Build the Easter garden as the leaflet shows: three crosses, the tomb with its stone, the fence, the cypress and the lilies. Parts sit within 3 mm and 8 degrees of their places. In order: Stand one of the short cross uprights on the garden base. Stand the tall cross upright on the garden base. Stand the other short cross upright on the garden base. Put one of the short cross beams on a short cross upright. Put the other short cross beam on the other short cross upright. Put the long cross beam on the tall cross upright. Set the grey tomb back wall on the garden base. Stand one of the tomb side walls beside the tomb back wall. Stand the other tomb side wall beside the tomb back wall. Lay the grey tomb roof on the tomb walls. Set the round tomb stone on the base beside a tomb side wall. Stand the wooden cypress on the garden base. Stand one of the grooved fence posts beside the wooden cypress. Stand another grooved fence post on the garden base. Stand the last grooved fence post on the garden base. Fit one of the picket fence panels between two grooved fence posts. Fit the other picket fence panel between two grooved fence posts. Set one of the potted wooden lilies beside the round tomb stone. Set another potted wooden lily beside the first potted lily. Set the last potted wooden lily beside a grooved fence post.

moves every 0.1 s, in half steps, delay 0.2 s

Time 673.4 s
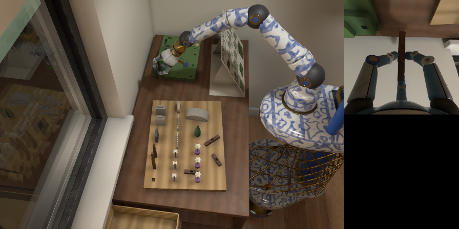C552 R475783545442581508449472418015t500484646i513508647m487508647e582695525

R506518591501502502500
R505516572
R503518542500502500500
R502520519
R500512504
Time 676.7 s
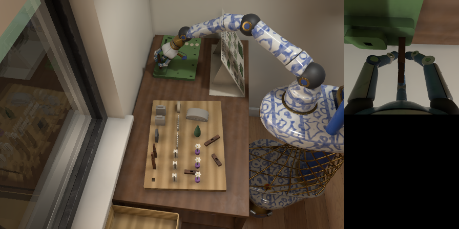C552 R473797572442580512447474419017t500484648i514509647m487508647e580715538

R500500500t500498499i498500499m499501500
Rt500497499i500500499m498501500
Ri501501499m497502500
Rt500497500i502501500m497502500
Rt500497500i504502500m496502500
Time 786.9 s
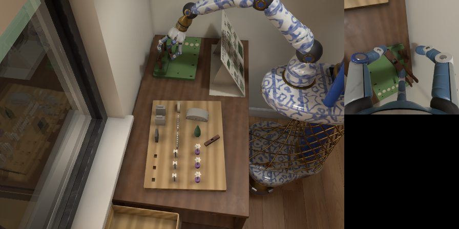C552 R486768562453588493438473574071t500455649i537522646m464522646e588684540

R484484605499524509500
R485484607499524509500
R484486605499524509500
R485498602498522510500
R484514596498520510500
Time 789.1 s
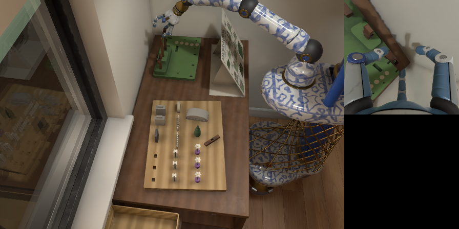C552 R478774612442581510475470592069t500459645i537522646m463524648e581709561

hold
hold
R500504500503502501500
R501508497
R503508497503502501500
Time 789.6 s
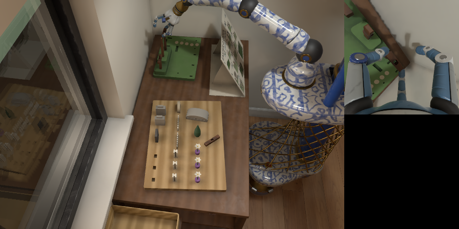C552 R478774612442581510475470592070t500461646i537522646m461523648e581709561

R503510497503504501500
R501510497
R501510497502502499500
R502508499
R500506500
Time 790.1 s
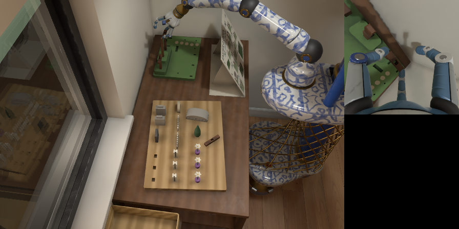C552 R478776612441580514477468592070t500461646i537522646m461523648e581707560

R500504500
R500506500
hold
R500506500
R500508500
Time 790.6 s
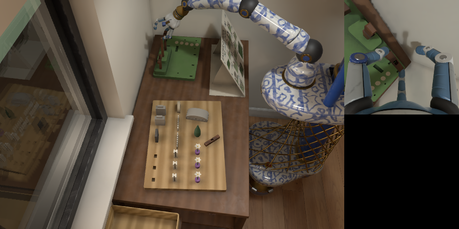C552 R478778612442580515478467592070t500461646i537522646m461523648e581707560

R500510500
R500510500
R501510502
R501510502
R500510500
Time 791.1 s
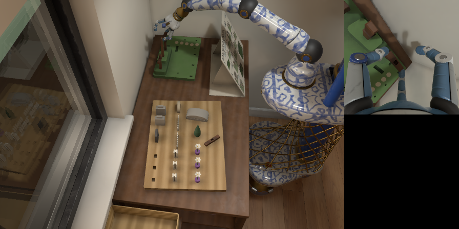C552 R478781611442580514478467592070t500461646i537522646m461523648e580708560

R502510499
R502510499
R500510500
R500510500
R500510500
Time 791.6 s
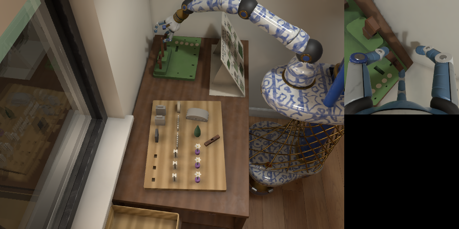C552 R478783612442580514478467592070t500461646i537522646m461523648e580709560

R500512500
R500512500
R500510500
R500510500
R500510500
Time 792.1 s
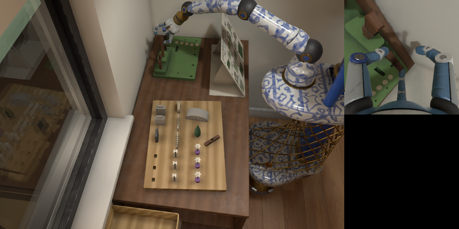C552 R478787612442580514478467592070t500461646i537522646m461523648e580711561

hold
hold
hold
Rt500500501m504497498
Rt500500501m501499500
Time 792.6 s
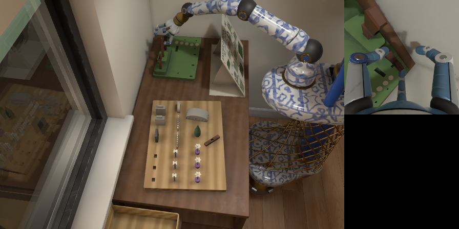C552 R478788612442580515478467592070t500461646i537522646m461524648e579711561

Rt500500499i501500500m499500500
Rt500501499i501501500m498500501
Rt500499499i502501500m498500500
Rt500498500i503502500m498500500
Rt500493500i506503500m495502499
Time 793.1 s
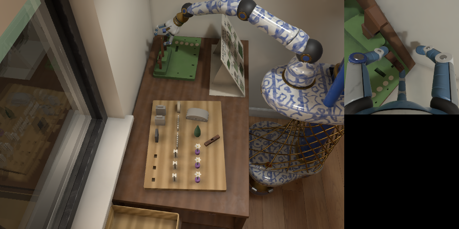C552 R478788612442580515478467592073t500459646i538522646m459525648e579711561

Rt500493500i504502500m496501499
Rm499500498
Rm501499499
hold
Rt500499501m501499500
hold
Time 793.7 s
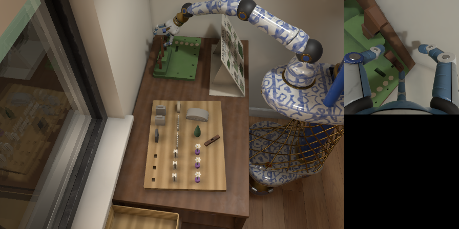C552 R478788612442580514478467592084t500450646i543525646m457525647e579711561

hold
R499488503t500495500i505503500m495502500
R498472505501500502500t500489500i510506500m490505500
R499450503t500488500i511506500m490506500
R502430499
R502412495
R504404490
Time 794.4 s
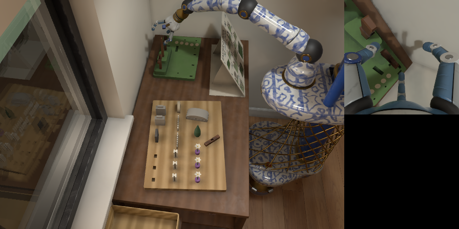C552 R478781612441579515478467592105t500439647i552530647m448530647e580709561

R509424475501500497500
R516452456503498497500
R525482431505498496500
R531504411506498493500e518434429
R536516400507498491500
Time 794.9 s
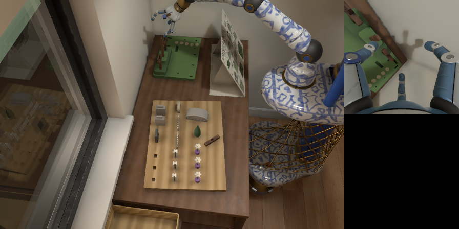C552 R480763605442580516477465591109t500437647i554531646m446531647e584697555

R537520397507498491500
R539522397506498493500
R540522396506498493500
R539522397507498491500
R539522397507498491500
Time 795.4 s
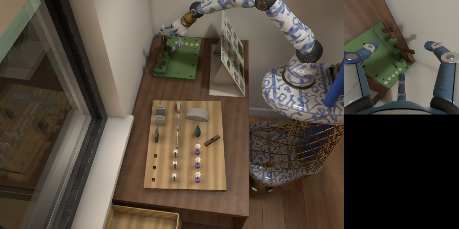C552 R491767579446582519473461588109t500437647i554531646m446531647e590681536

R538522395507500491500
R539522397507500491500
R536520396507498491500
R537522397507498491500
R537522397507498491500
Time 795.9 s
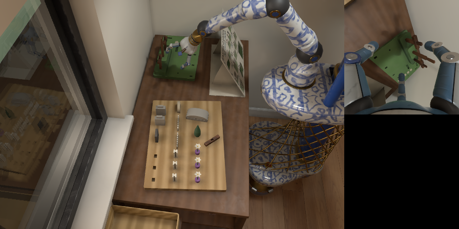C552 R501773552451584524469458585109t500437647i554531646m446531647e595675515

R539522397506498493500
R539520397506498493500
R539520397507498491500
R536522396507498491500
R537522397508498492500
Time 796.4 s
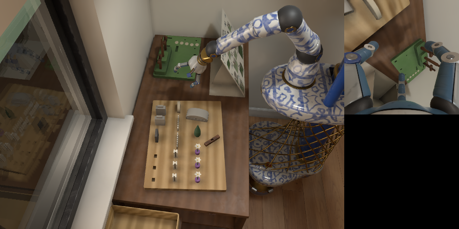C552 R512778524456585527464455582109t500437647i554531646m446531647e602676493

R537520399508498492500
R539520397508498492500
R539520397506498493500
R539520397505498491500
R537520399505498491500
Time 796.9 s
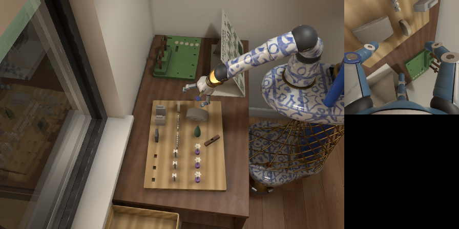C552 R522784497461586532460453578109t500437647i554531646m446531647e612682473

R537522397506498493500
R539522397506498493500
R539522397505498491500
R538524399505498491500
R535530403506498493500
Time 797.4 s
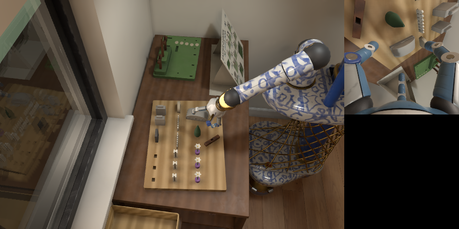C552 R533790470466587536455451575109t500437647i554531646m446531647e622691459

R530532418504498494500
R525530435502498495500
R516528461
R507524482501500497500
R502514495
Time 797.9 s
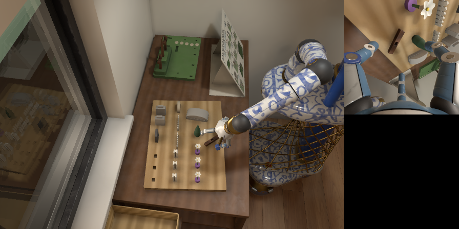C552 R542797448470587539451451572109t500437647i554531646m446531647e626701450

hold
hold
hold
R498500501
hold
hold
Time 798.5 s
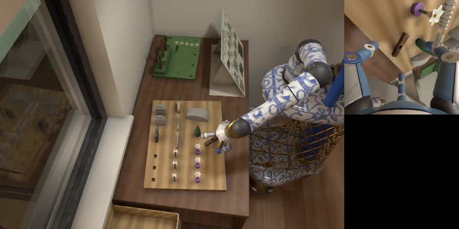C552 R542800447471587540451451572109t500437647i554531646m446531647e625704449

hold
Rt500523500i501501500m499501500
Rt500519502
Rt500518501
Rt500526493
Rt500527491
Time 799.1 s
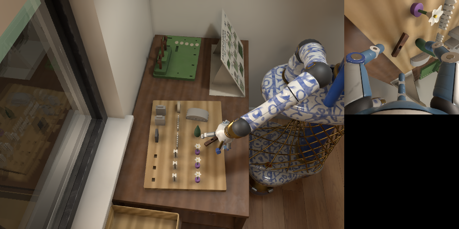C552 R542800447471587540451451572099t500454648i555531646m446532647e625704449

Rt500526489
Rt500521489
Rt500518490
Rt500515492
Rt500513493
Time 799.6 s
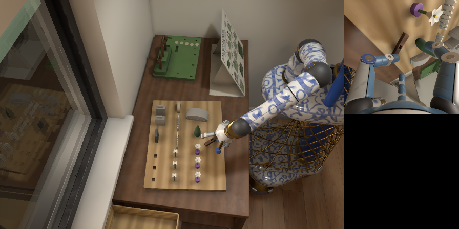C552 R542800447471587540451451572075t500490636i555532646m446532647e625704449

Rt500513493
Rt500512492
R500502500t500512491
R500514500t500512489
R497528499499500498500t500511483
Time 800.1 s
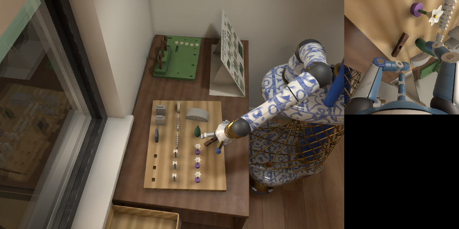C552 R542800447471587540451451572077t500513623i555532646m446532647e625704449

R497536499t500507488
R500540500t500503493
R500542500t500501495
R500540500t500500496
R501536502t500500497
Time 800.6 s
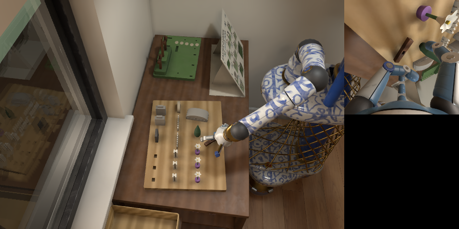C552 R542807447472587539450451572087t500528605i555532646m446532647e623708447

R501528502t500500498
R500522500t500499497
R499516498
R500508500t500499497
hold
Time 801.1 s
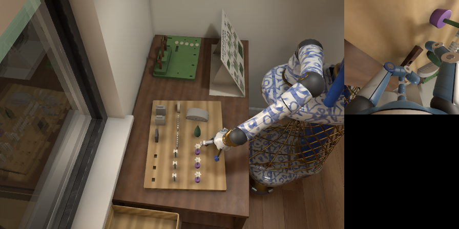C552 R542816447472587539450451572087t500528600i555532646m446532647e621714446

R500500500
hold
Rt500500501i490495500m509494500
hold
hold
Rt500501501i496497500m508495499
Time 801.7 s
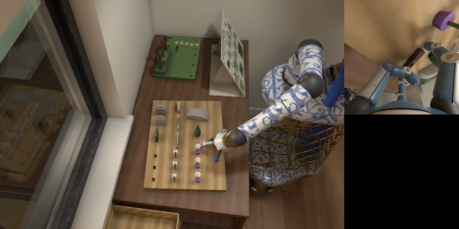C552 R542817447472588539450452572080t500527597i550529647m449530647e621715446

Rt500501501i494496500m511494499
Rt500501502i492495500m513493499
Rt500501502i489495500m515492499
Rt500500502i486496500
Rt500500503i484497500m514494500
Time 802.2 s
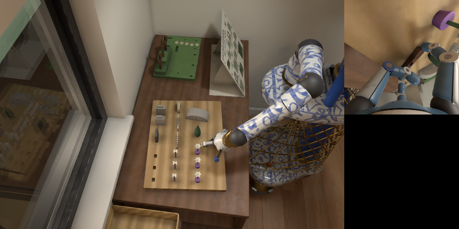C552 R542817447472587540450451572075t500528600i549526646m453526646e621715446

Rt500500502i482498499m515496500
Ri481499499m515497500
Ri480500499m516498500
hold
R501500502
R501486506
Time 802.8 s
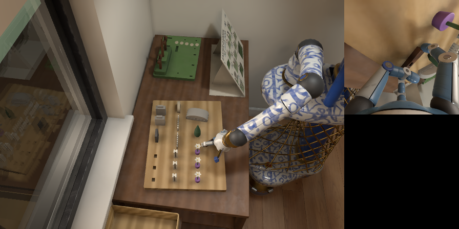C552 R542817446472587540450451572076t500528603i547528647m452527647e621715446

R498468512e510478504
R493444525500496500500
R487428540500494500500
R481418552499492498500
R478416560499492498500
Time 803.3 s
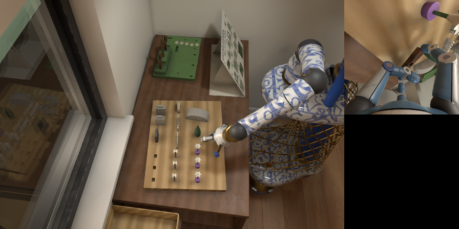C552 R541809450471587539449452571076t500528603i546528647m451527647e622710447

R473428570499490498500
R469446581499488498500
R463462592499486498500
R461474597499484498500
R463480601499484498500
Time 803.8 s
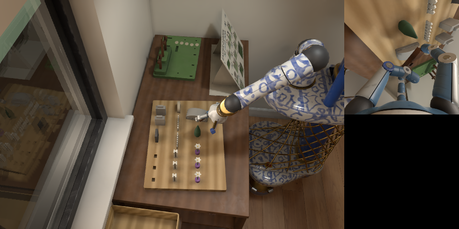C552 R533791468468589534441453566076t500528603i546528647m451527647e621692458

R463480601500484500500
R463480601500484500500
R461480602500484500500
R461480602500484500500
R462480601500486500500
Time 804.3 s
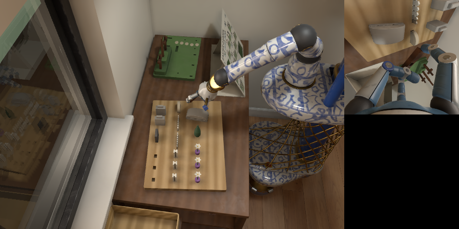C552 R523785495465589529432454557076t500528603i546528647m451527647e611682473

R462480599500484500500
R460480600500484500500
R461478602500484500500
R462478601500484500500
R462478601499484503500
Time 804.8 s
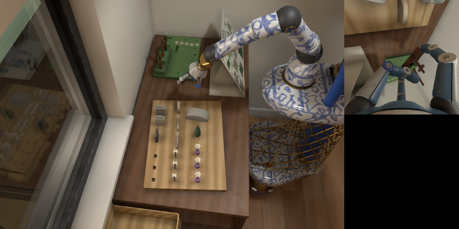C552 R512780521462589524424455546076t500528603i546528647m451527647e601676493

R461480602499484503500
R461480602501484502500
R462480601501484502500
R462478601499484503500
R462478601499484503500
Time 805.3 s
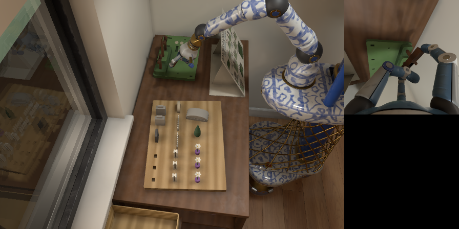C552 R501775548458589519418454534076t500528603i546528647m451527647e594676516

R462480601501482502500
R462480599502484504500
R462480599500484504500
R465482596500484504500
R470486582502486504500
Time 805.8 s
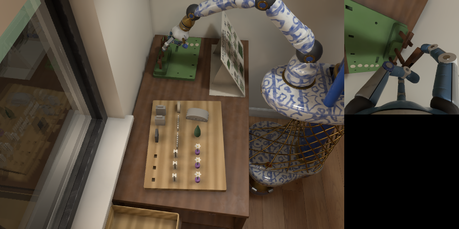C552 R490770574455588513415453522076t500528603i546528647m451527647e590682537

R477492564502490504500
R486504539
R493514518501498502500
hold
R500504500
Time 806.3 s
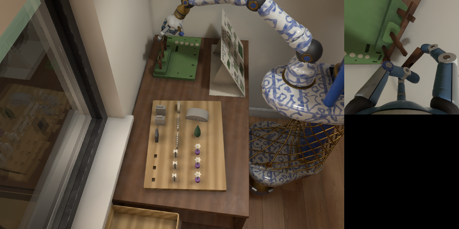C552 R484768591452587508414451514076t500528603i546528647m451527647e585692551

hold
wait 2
R500502500
R499506498
R499508498501498502500
R499508498
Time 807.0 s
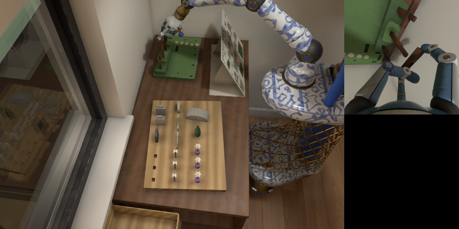C552 R484769591452587509414451513076t500528603i546528647m451527647e585693552

R497508499
R497510499
R499508498
R502506499
R500504500
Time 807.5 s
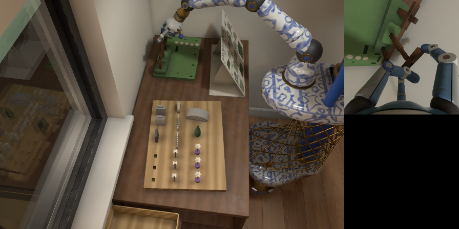C552 R483772591451587508414450512076t500528603i546528647m451527647e585694552

R500504500
R500504500
R500504500
R500506500
R500508500
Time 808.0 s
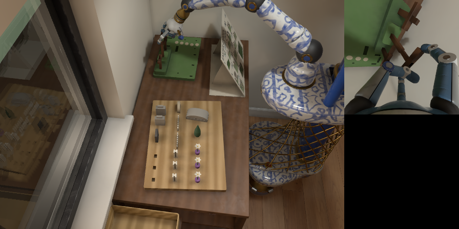C552 R483773591451587508414450512076t500528603i546528647m451527647e584694552

R500510500
R500512500
R502512499
R502510499
R500510500
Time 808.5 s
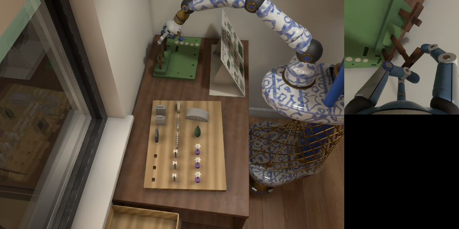C552 R483776591451587509414450512076t500528603i546528647m451527647e584695552

R500510500
R500510500
R500510500
R500510500
R500510500
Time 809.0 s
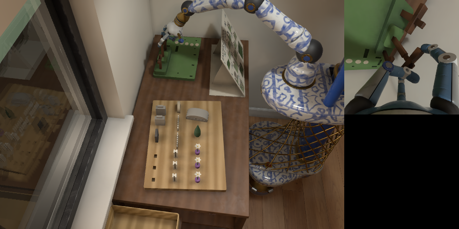C552 R483779591451587509414450512076t500528603i546528647m451527647e584696553

R500510500
R500510500
R500512500
R502512499
R502508499
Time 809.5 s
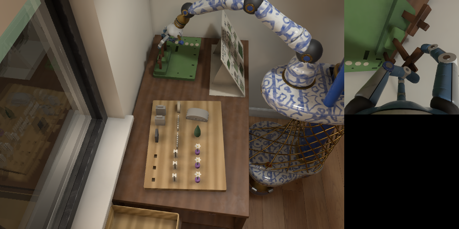C552 R483781591451587509414450512076t500528603i546528647m451527647e583697553

R500504500
hold
hold
R500500500
hold
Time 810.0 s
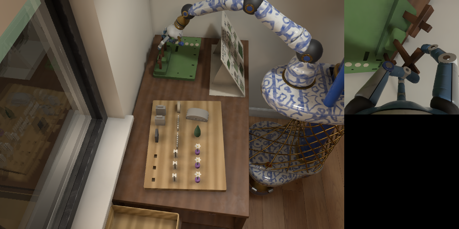C552 R483783591451587509414450512076t500528603i546529647m451527647e583698554

hold
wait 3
Ri509505500m493504500
Ri512507499m489506499
Ri515508498m487507499
Ri507503499m495503499
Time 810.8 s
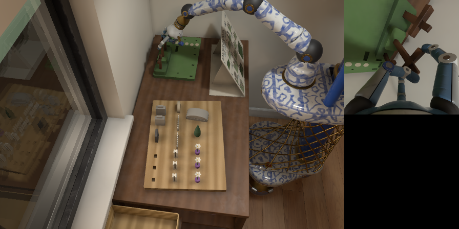C552 R483783591451587509414450512081t500528603i549531647m449529647e583698554

Ri499497500m503499500
Ri495495501m506497500
Rt500500497m505498500
hold
Ri499499500
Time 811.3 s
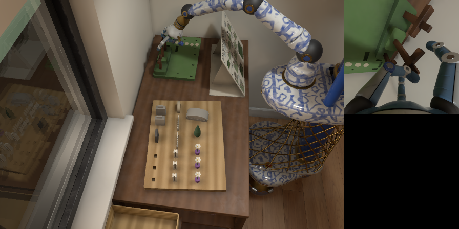C552 R483783591451587509414450512088t500528603i555533647m444531647e583698554

Ri499499500
hold
Rt500500501
R502498499t500500502
R502492499t500500502
R500484500t500500502
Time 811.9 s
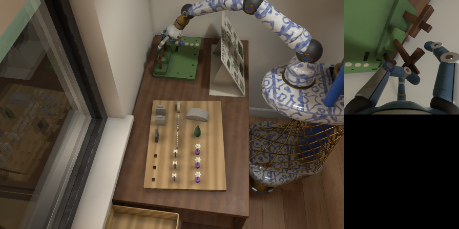C552 R483783591451587509414450512086t500528600i554531647m446531646e583698554

R500474500t500500501
R500466496501500502500t500500498
R500458478501498502500t500499497
R499456457
R495462432
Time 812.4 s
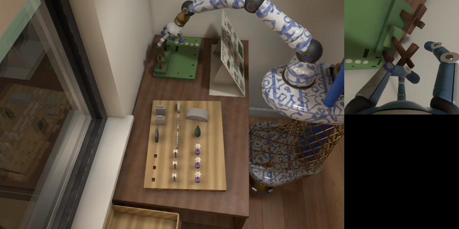C552 R483777590450586509415450512086t500528601i553531647m446531646e584696553

R495476413499498498500
R493496403t500501501
R494512398500498500500t500501502
R493522397500496500500t500501502
R493524397t500500501
